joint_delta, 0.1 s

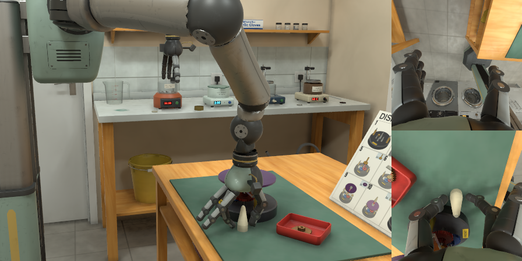R joints 86 54 -123 104 -55 -11 -43, 437 -326 880, -1 0 -100, -100 0 1, 35, tips 0 -27 145, 23 103 129, 0 25 146, -23 102 129. L joints -21 129 8 116 -58 25 -137, 441 429 1165, 0 0 -100, 0 -100 0, 126, tips 0 76 145, 23 -74 147, 0 -74 147, -23 -74 147. Torso joints 876. Base. Camera 59 -1200 1320, 28 94 -22, 96 -28 1

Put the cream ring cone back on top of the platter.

R497500500498504498498492t500505500i500500500m500496500r500500500
